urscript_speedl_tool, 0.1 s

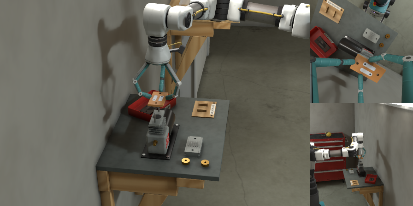R -16 847 1488, 0 100 0, -20 0 -98, 48, tips 0 -27 173, 29 14 176, -29 14 176. Base. Camera 1832, -2 50 87, 100 4 0

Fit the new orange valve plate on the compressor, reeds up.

speedl(in_tool([0.002, -0.003, 0.015, 0.00, 0.00, 0.00]), a=5)
rq_move(207)
set_thumb([0.000, 0.000, 0.000])
set_index([0.000, 0.000, 0.000])
set_middle([0.000, 0.000, 0.000])
set_base([0.000, 0.000, 0.00])
